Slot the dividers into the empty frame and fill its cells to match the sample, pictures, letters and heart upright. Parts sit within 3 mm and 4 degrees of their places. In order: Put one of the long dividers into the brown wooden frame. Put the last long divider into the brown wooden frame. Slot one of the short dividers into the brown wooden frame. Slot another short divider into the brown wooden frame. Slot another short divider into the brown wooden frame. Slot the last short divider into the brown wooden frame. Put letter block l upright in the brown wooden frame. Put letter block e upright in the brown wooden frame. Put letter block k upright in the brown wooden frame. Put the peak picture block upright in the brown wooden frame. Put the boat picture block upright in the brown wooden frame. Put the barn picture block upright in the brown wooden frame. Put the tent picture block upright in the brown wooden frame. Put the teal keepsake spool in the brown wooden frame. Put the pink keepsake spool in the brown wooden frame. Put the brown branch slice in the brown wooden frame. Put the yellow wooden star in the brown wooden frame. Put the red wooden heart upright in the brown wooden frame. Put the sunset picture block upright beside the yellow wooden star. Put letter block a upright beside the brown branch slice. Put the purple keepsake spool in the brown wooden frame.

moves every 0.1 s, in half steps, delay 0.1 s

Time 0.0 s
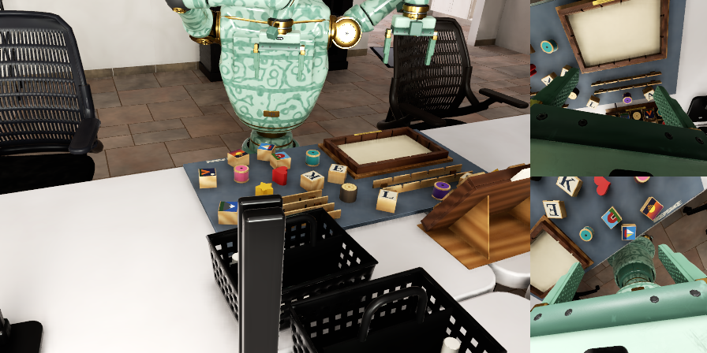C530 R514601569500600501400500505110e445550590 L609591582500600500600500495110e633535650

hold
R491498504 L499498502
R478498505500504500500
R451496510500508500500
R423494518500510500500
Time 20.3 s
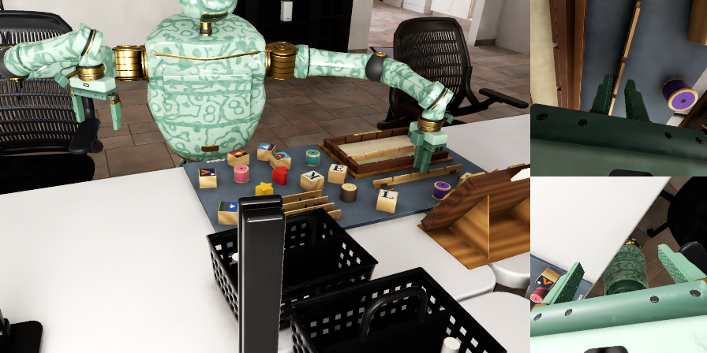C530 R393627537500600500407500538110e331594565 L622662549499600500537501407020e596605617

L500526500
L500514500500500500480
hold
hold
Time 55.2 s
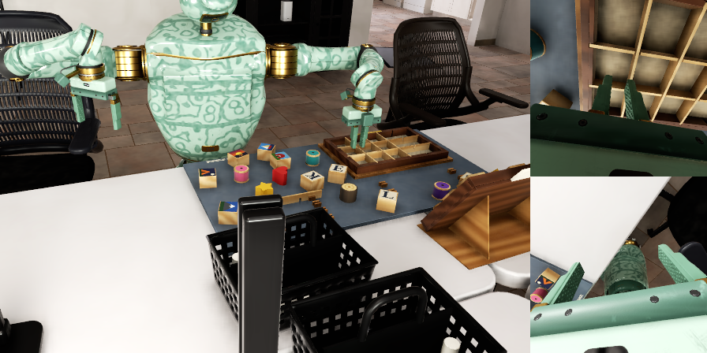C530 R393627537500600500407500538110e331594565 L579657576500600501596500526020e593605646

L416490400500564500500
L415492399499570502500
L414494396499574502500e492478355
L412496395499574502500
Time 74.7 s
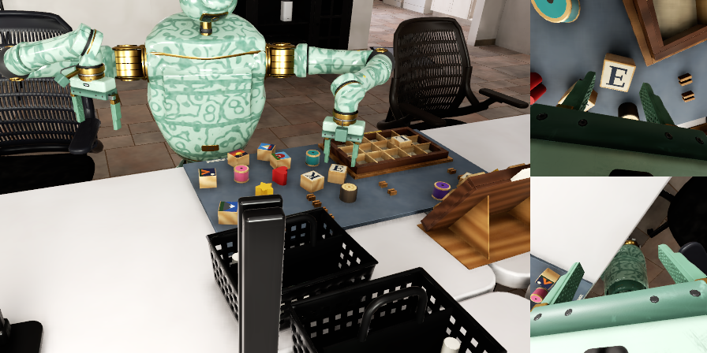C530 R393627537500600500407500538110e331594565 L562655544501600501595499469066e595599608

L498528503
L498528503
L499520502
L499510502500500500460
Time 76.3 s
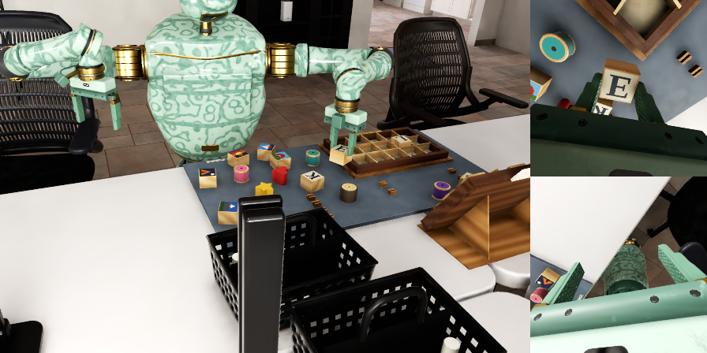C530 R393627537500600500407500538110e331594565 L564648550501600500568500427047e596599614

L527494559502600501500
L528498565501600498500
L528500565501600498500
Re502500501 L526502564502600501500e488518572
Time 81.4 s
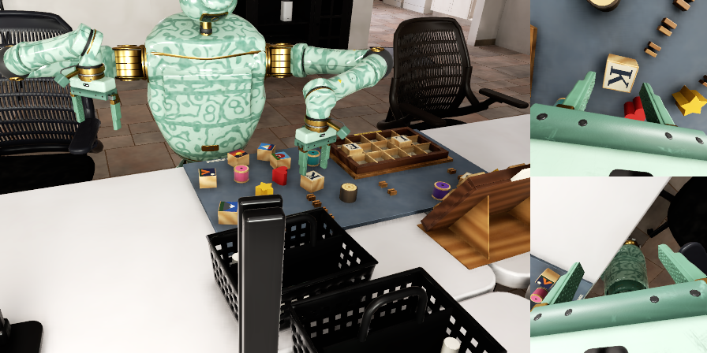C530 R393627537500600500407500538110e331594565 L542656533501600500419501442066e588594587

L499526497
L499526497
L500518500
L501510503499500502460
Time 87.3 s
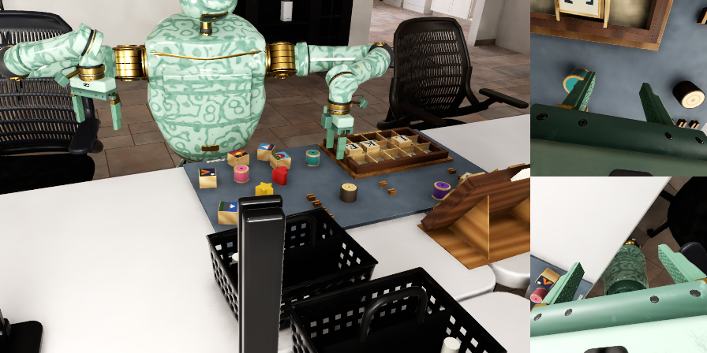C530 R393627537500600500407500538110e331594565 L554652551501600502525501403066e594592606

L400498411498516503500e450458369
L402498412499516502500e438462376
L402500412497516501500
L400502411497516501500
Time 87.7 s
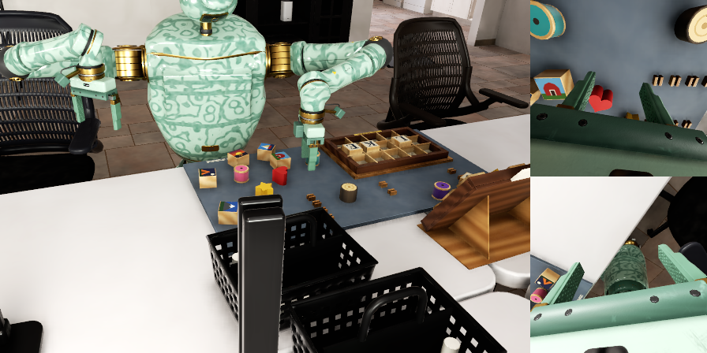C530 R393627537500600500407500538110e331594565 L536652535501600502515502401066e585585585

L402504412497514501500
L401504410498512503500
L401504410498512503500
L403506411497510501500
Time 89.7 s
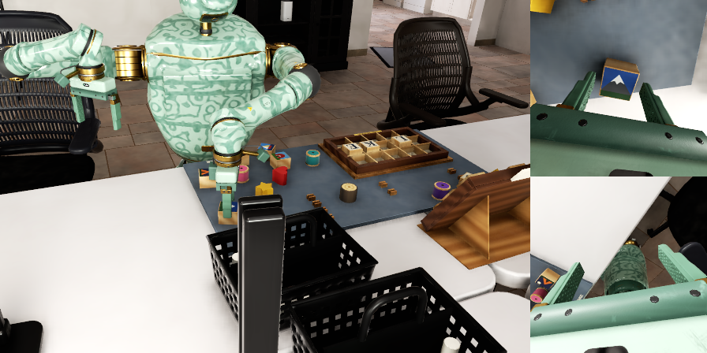C530 R393627537500600500407500538110e331594565 L486661489501600500498500400066e531595545

L501502503500500500460
L501498503500500500460
L502498501500500500490
L500496500500500500490
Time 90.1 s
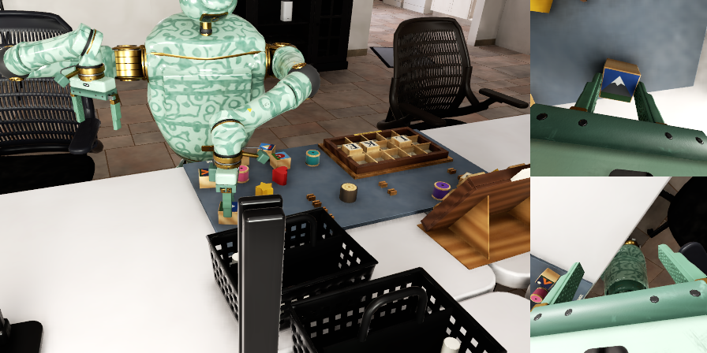C530 R393627537500600500407500538110e331594565 L486662490501600500498500400047e530595545

L502478501500500500490
L504458505
L515438517500502500500
L528432534500506500500
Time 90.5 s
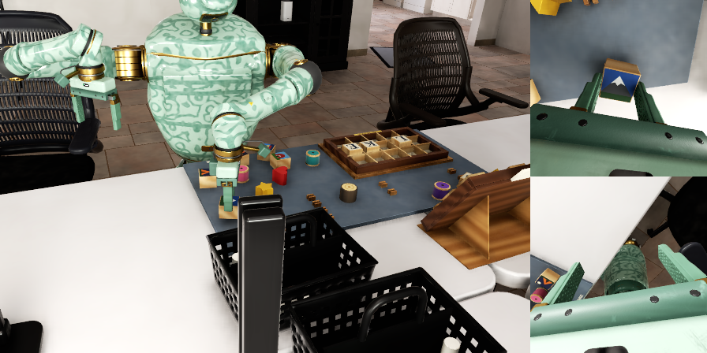C530 R393627536500600500407500538110e331594565 L487656490501600500498500400047e531593545

L549446557500510500500
L568470576502514501500
L581486589502518501500e608474554
L586490596502522501500e607484563
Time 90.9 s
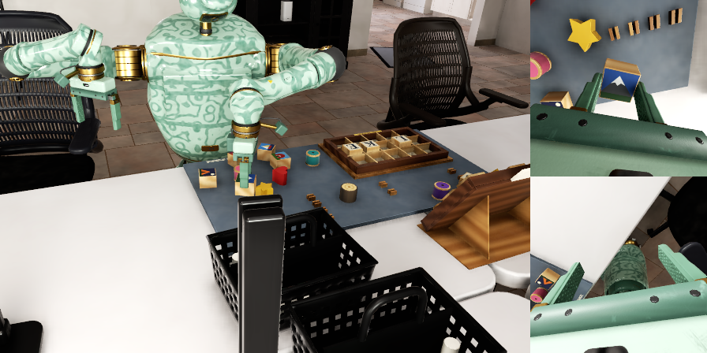C530 R393627536500600500407500538110e331594565 L501647505501600499487499401047e553583554

L585490601503528499500e607492574
L588492600503532499500
L587494599503534499500
L587494599503536499500
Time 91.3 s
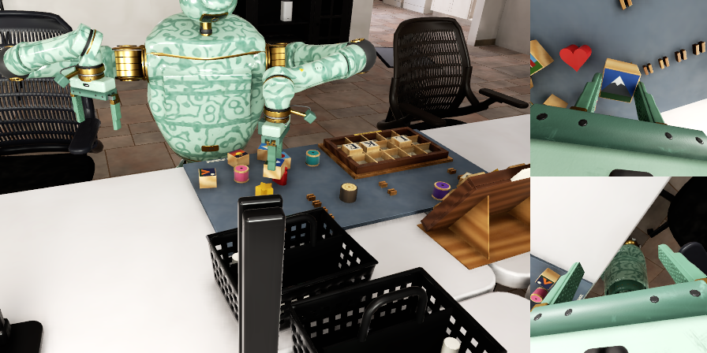C530 R393627537500600500407500538110e331594565 L517645523500600499469499405047e570583566

L587496599501540498500
L588496597501540498500
L588498597501540498500
L587500599503540499500
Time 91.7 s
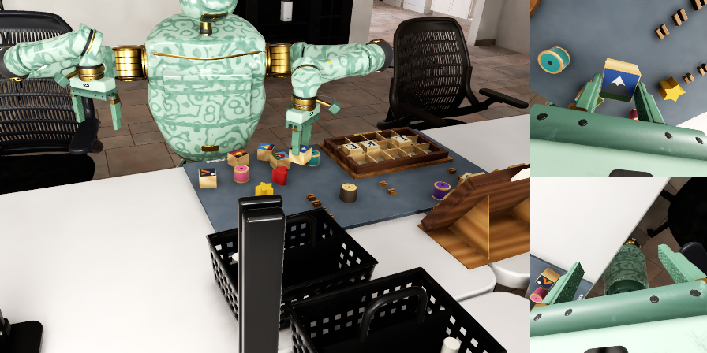C530 R393627537500600500407500538110e331594565 L535645543500600499444499417047e587588588

L587502599503538499500
L588502597501538498500
L588504597501538498500
L588504597502536497500
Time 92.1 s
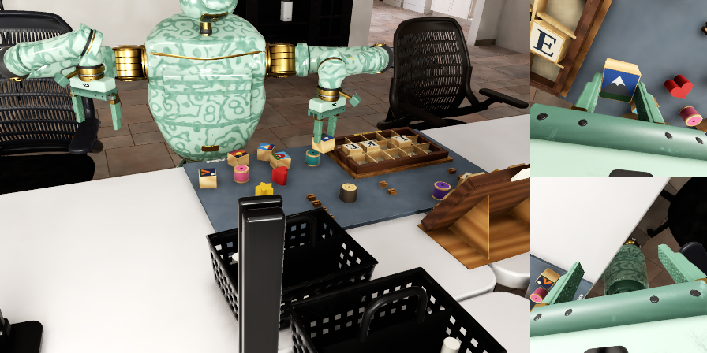C530 R393627537500600500407500538110e331594565 L553645564499600499423499437047e596597618

L588506597502530497500e472562638
L587508599504526498500
L584508595503522499500e451542623
L582508592503518499500e443514610
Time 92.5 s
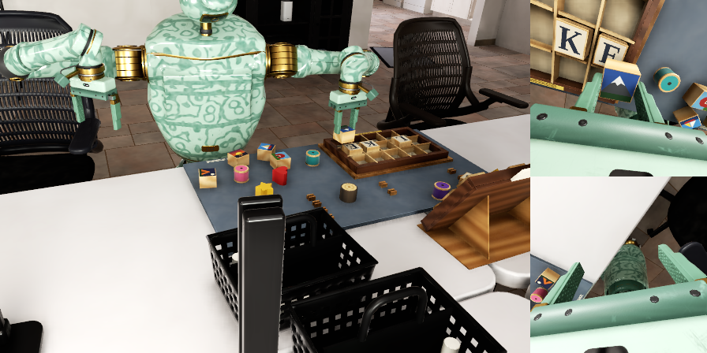C530 R393627537500600500407500538110e331594565 L571647584499600500411499455047e592610648

L569506579502514497500e449500589
L551506558502510497500e462498557
L531504534503506499500e478496536
L515506517e490494515
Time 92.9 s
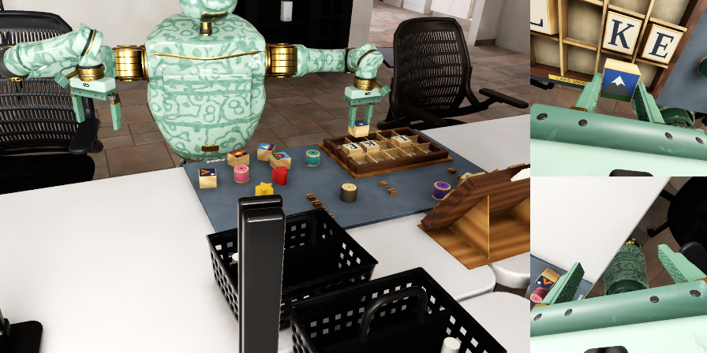C530 R393627536500600500407500538110e331594565 L584648598499600500407499463047e582613667

L506506506500502500500e495498508
Le498500503
L499498502
hold
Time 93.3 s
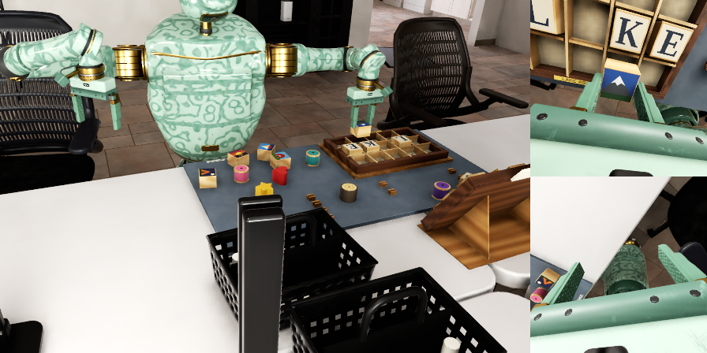C530 R393626537500600500407500538110e331594565 L586649599499600500407499464047e580612669

L500500500
L497512501
L497524501
L497536501
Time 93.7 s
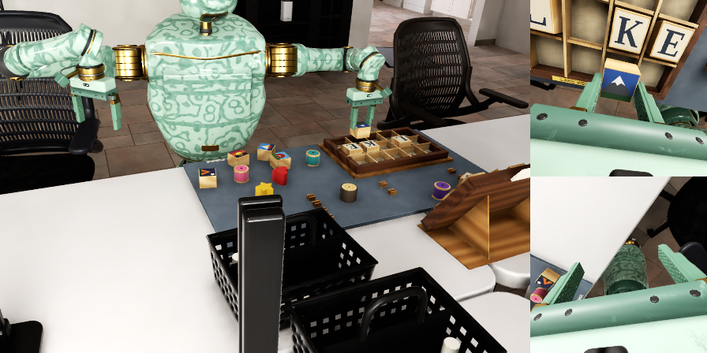C530 R393627537500600500407500538110e331594565 L585651599499600500407499464047e580613669

L499542502e491530504
L499536502
L500526500
L500514500
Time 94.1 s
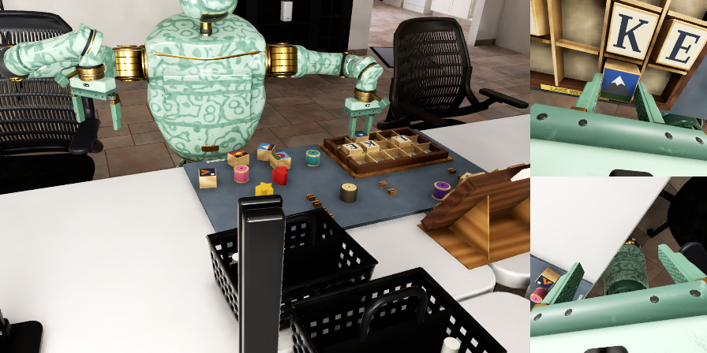C530 R393627537500600500407500538110e331594565 L585659599499600501407499464047e579618670

L499506502498498499510
L499502502500498500504
L500500500500500500500
hold
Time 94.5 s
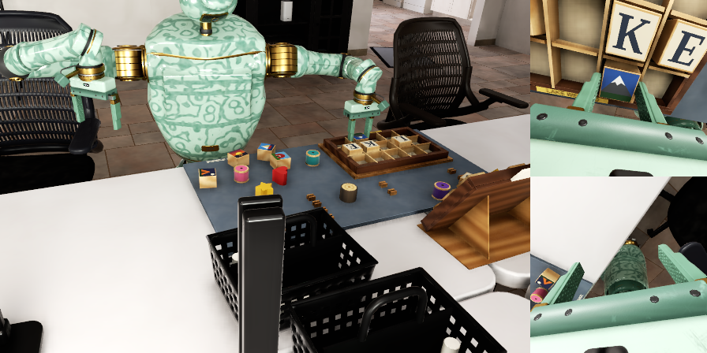C530 R393627537500600500407500538110e331594565 L585661599499600501407499464051e578619670

hold
hold
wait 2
L499480502
L499462502
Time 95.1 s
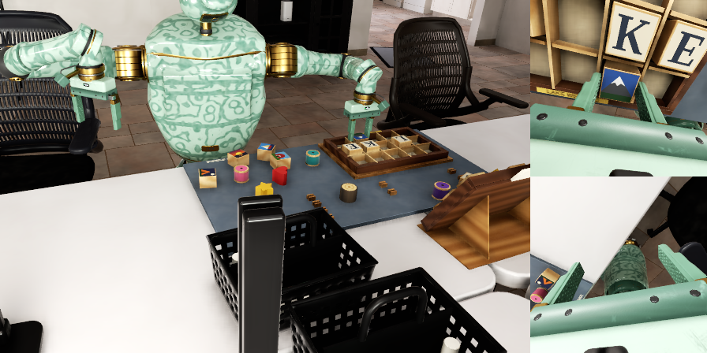C530 R393627537500600500407500538110e331594565 L585660599499600500407499464051e578619670

L499448502e509472496
L500446500e510474495
L500458500
L500474500
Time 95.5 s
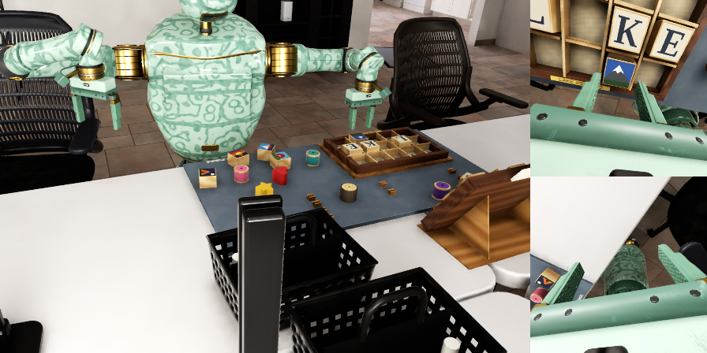C530 R393627537500600500407500538110e331594565 L585650599499600500407499464051e580613669

hold
hold
L499500502
hold
hold
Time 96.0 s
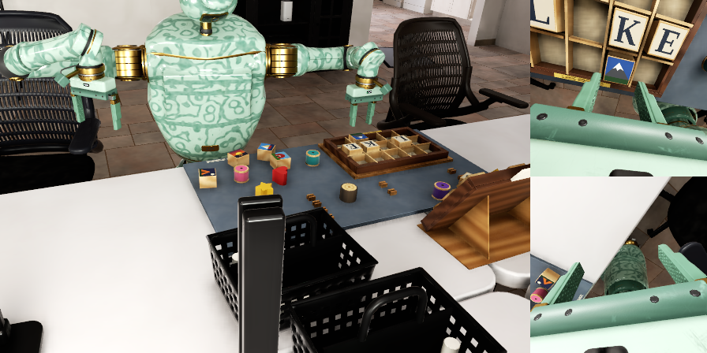C530 R393627537500600500407500538110e331594565 L585648599499600500407499464051e580611669

B492504500
B480510501
B468516501
B461519501
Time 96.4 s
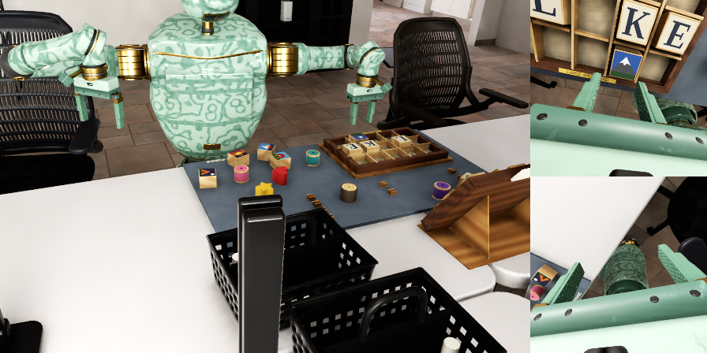C530 R395627542500600500407500538110e333594569 L587647605499600500407499464051e582611673

B460520501
B465517501
B476512501
hold
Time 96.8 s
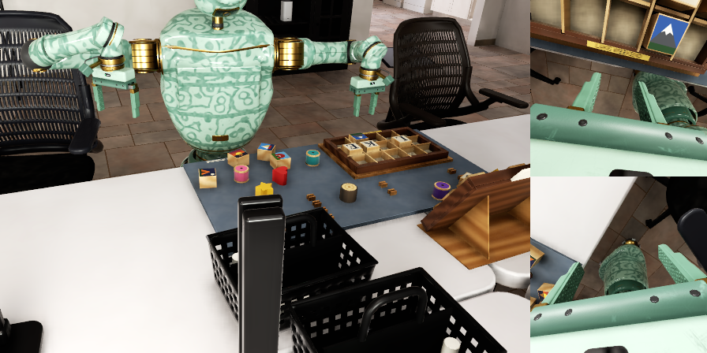C530 R401626559500600499407500537110e338594585 L592648623499600500407499463051e587611690

hold
hold
hold
hold
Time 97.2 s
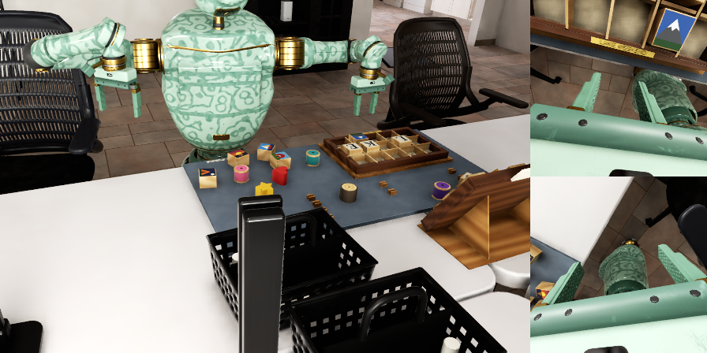C530 R401627560500600500407500537110e339594588 L592648624499600500407499463051e588611693

hold
hold
hold
L498500499
L491498487500502500500
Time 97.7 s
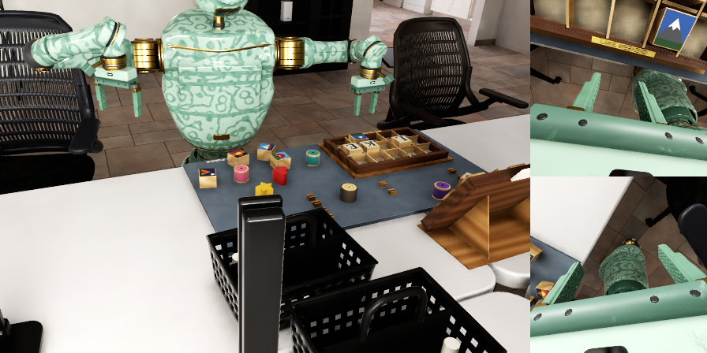C530 R401627560500600500407500537110e339594588 L592648624499600500407499463051e588611693

L481498469500504500515
L463496442500508500500
L445496418500512500500
L426496407499516502500
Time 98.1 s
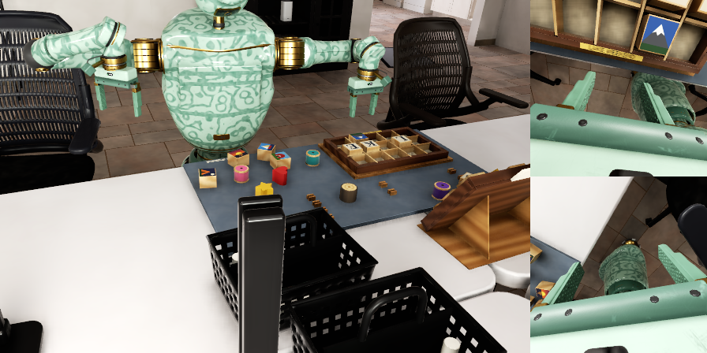C530 R401627560500600500407500537110e339594588 L588647617499600500406499466066e592609687

L416498405497520501500
L407502411497524501500
L401504417499528502500
L395508427499532502500
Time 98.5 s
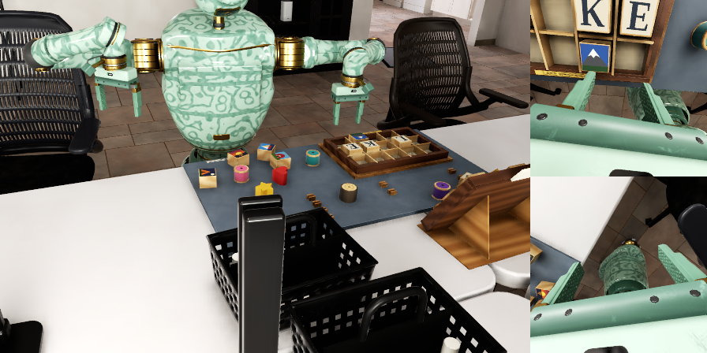C530 R401627560500600500407500537110e339594588 L571647597500600501402500480066e603603661

L391512436497536501500e500480361
L385516449497534501500e484478360
L380516458499530502500e471480359
L374518468499528502500
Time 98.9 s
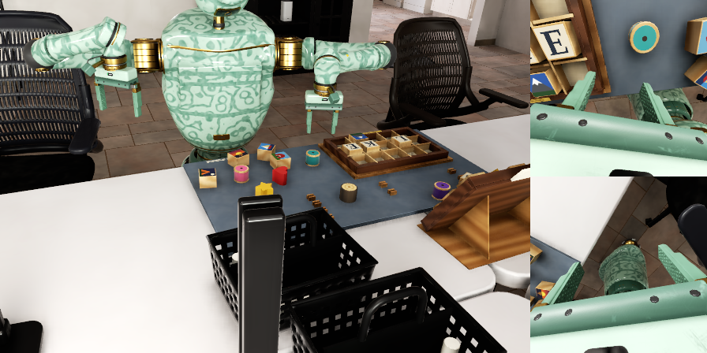C530 R401627560500600500407500537110e339594588 L549650584501600501400501503066e603598631

L371518476499524502500
L375516485499518502500
L386514494499514502500
L415510501498510503500
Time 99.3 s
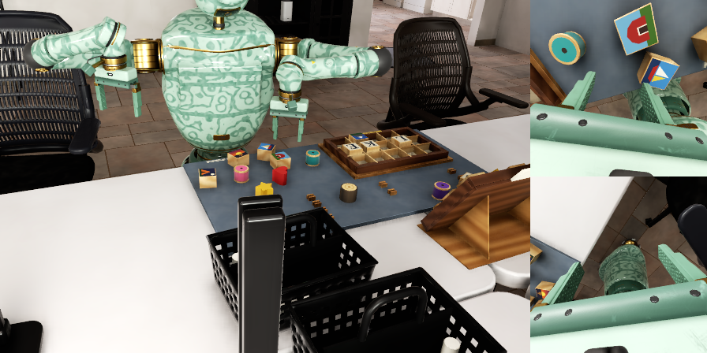C530 R401627560500600500407500537110e339594588 L522654578502600501402501520066e590596601

L447506502
L476502501501502503500
hold
hold
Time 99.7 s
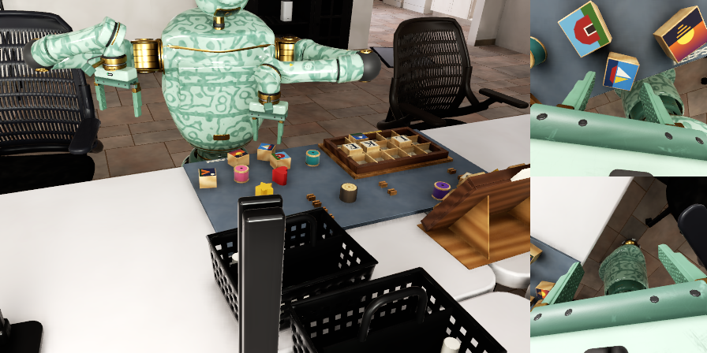C530 R401627560500600500407500537110e339594588 L509656578501600501403501525066e580596590

hold
hold
hold
L501500503
hold
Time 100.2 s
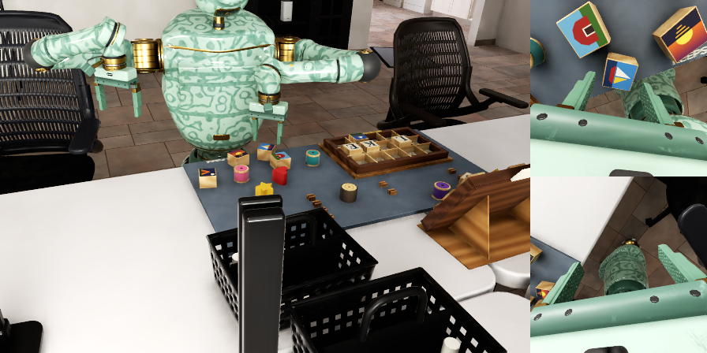C530 R401627560500600500407500537110e339594588 L509656578500600501403500525066e580596590

hold
hold
L499510497
L498520496
L498526496
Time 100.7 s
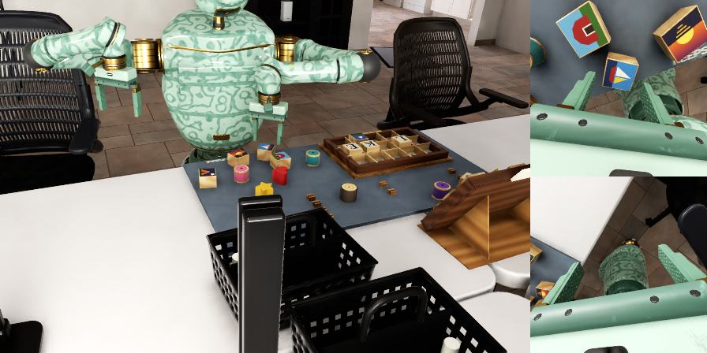C530 R401627560500600500407500537110e339594588 L509657578501600501403500525066e580598589

L498526496
L498520499
L499510502497498501460
L501504503497498501460
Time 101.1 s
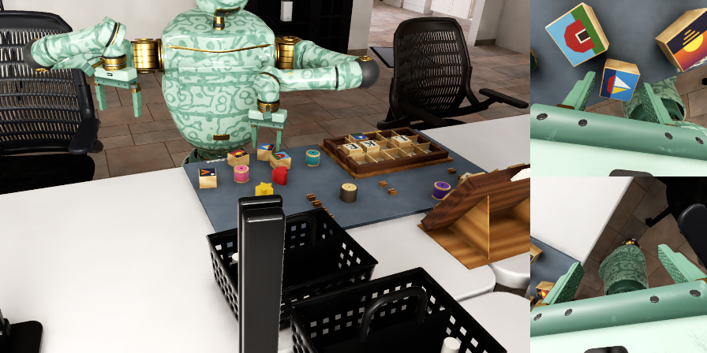C530 R401627560500600500407500537110e339594588 L509662577501600501403500525065e580601589

L502500501500500500460
L500500500502500501490
L500496500500500500490
L503480502498500499490
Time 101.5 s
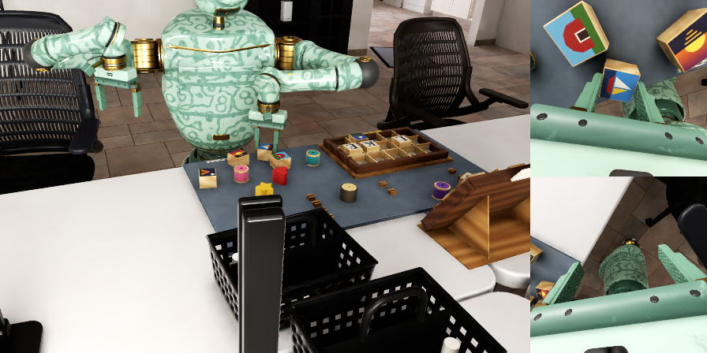C530 R401627560500600500407500537110e339594588 L509662577500600501403500525047e580602589

L512458503500496500500
L536438503500488500500
L563430504501476498500
L592450508501464498500
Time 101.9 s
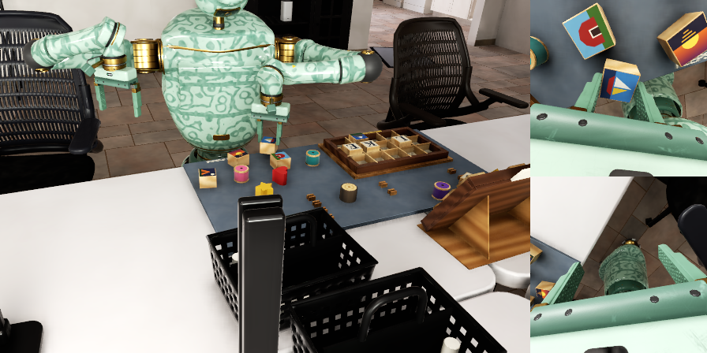C530 R401627560500600500407500537110e339594588 L512654577500600500402500521047e583596593

L614474510501452498500
L630488511501440498500
L633490510501434498500
L632492512499432497500
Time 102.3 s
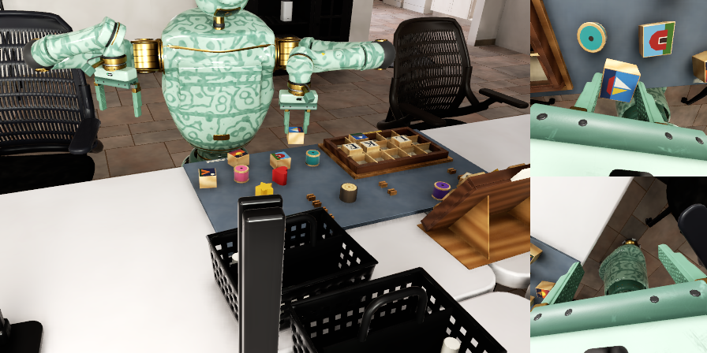C530 R401627560500600500407500537110e339594588 L535647579499600500401499488047e597593615

L634494513499430497500
L635494511501430498500
L635496511501430498500
L635498511501430498500
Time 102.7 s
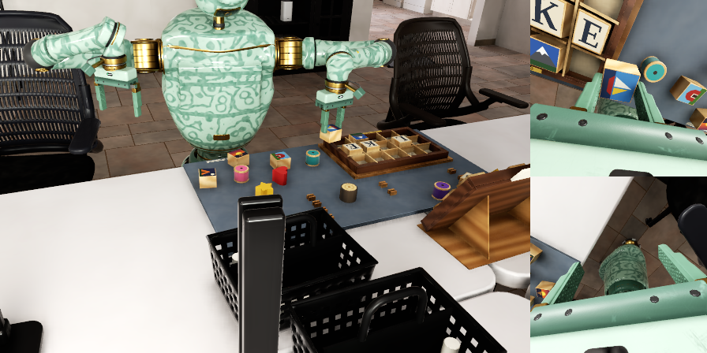C530 R401627560500600500407500537110e339594588 L563646581499600500419499441047e604598640

L635500511501430498500
L635502511501430498500
L634504513502430497500
L636504512500430496500
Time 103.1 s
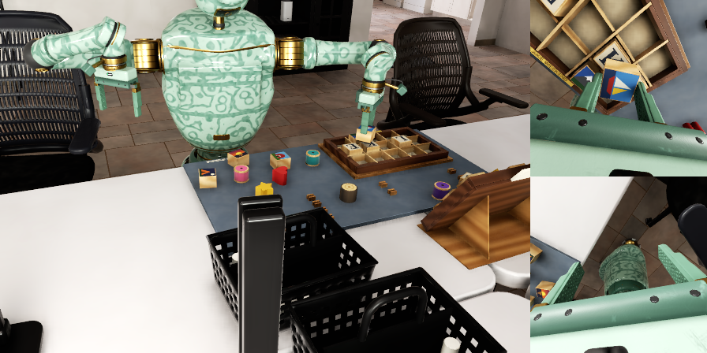C530 R401627560500600500407500537110e339594588 L590646583498600500458499409047e604602653

L636506512499430497500
L635508514501434498500
L632510512501440498500
L617508510499450497500
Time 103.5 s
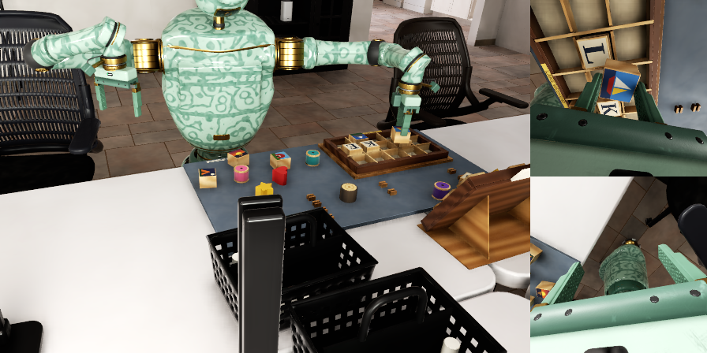C530 R401627560500600500407500537110e339594588 L618647586498600501506501400047e604602655

L595508510499462497500
L564506507500476496500
L536504503500488496500
L515502502501494498500
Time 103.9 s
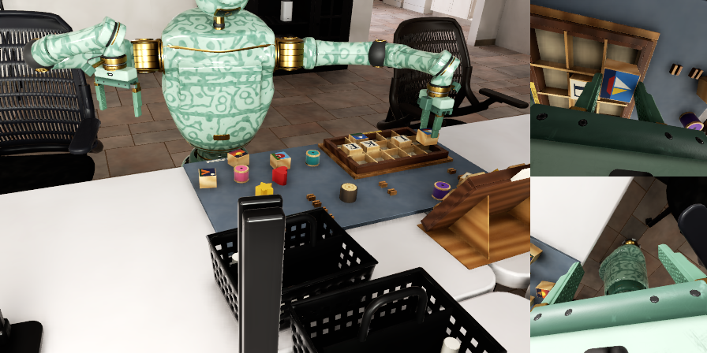C530 R401627560500600500407500537110e339594588 L638649587499600500534501406047e604602650

L503500502500498500500
hold
hold
L501510503
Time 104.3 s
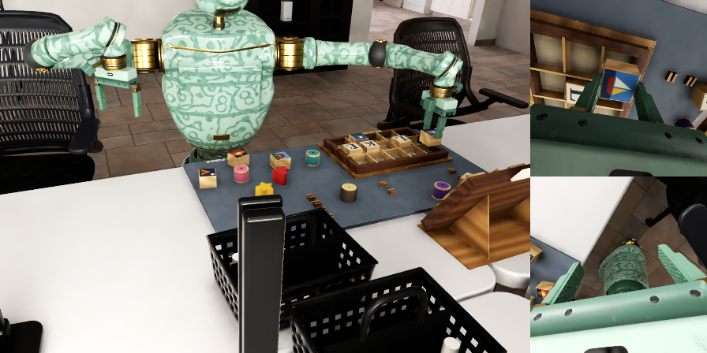C530 R401627560500600500407500537110e339594588 L640649588500600500536501407047e604602649

L502524504
L502536504
L501542503
L501536503
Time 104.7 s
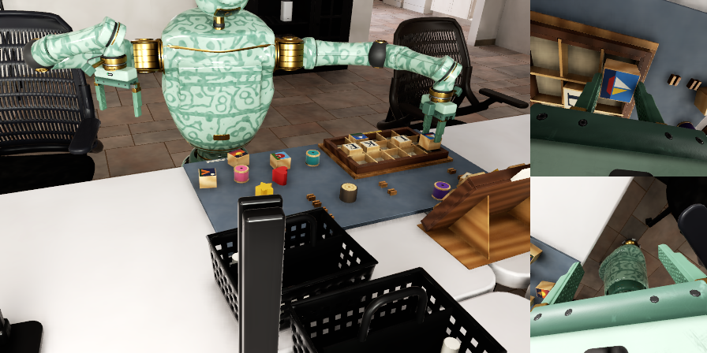C530 R401627560500600500407500537110e339594588 L640654588499600501536501407047e604602650

L501524503
L499514502
L497506501500500500510
L499502502500500500504
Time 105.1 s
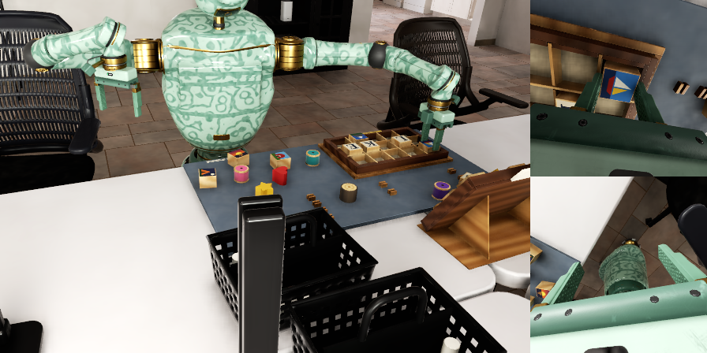C530 R401627560500600500407500537110e339594588 L641660588500600501536501407047e604603650

hold
hold
L500498500
hold
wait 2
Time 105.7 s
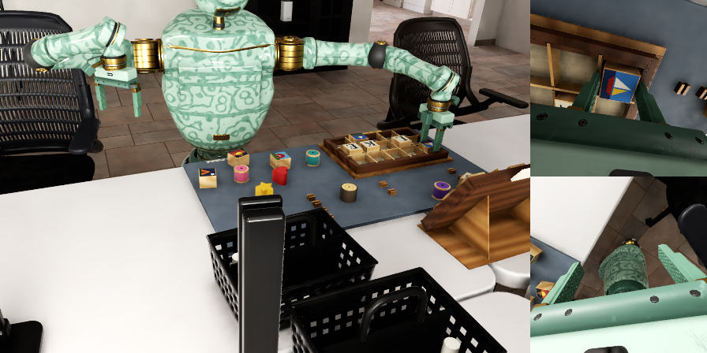C530 R401627560500600500407500537110e339594588 L640661588500600501536501407051e604603650

hold
L499482502
L497468501
L487470499
L471482494500500500515
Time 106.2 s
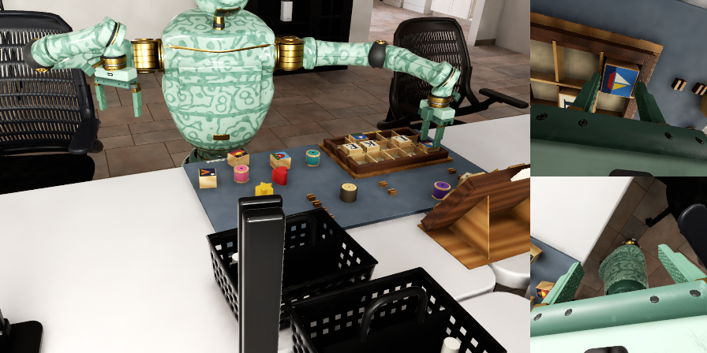C530 R401627560500600500407500537110e339594588 L640656588500600500536500407051e604603650

L444490488
L415490482
L391490479499498502500
L378490476
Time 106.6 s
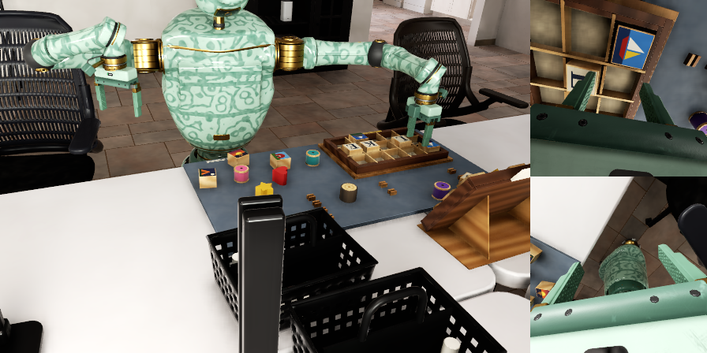C530 R401627560500600500407500537110e339594588 L623654584500600500537500407066e604602654

L372492474
L371492473
L371494473502498501500
L372496474
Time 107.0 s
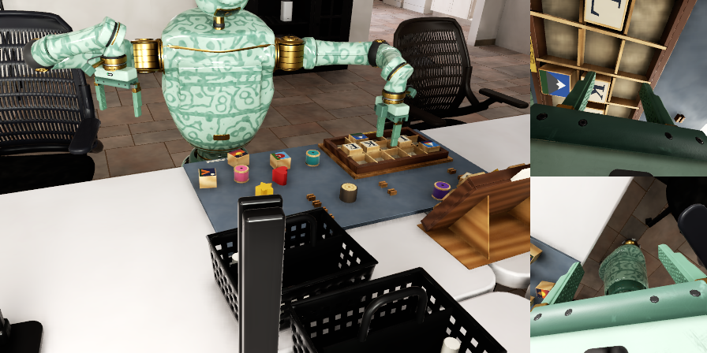C530 R401627560500600500407500537110e339594588 L600652579501600500537500407066e604602652

L372498474499498502500
L371500473e499490433
L371502473501498503500e494486419
L373500472
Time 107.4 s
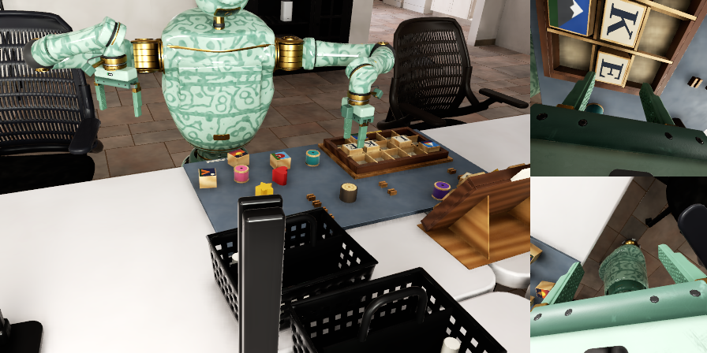C530 R401627560500600500407500537110e339594588 L570652573501600500539500408066e604601636

L372504474501498503500
L371506473
L369508475
L372508474
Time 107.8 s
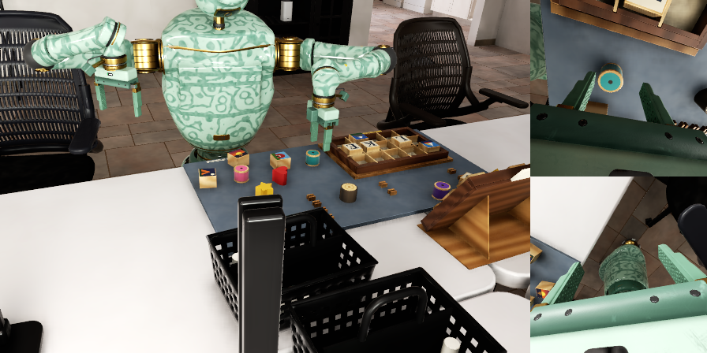C530 R401627560500600500407500537110e339594588 L546653568502600500540500408066e600599620

L383510476
L398508478501498503500
L426506487
L453502492
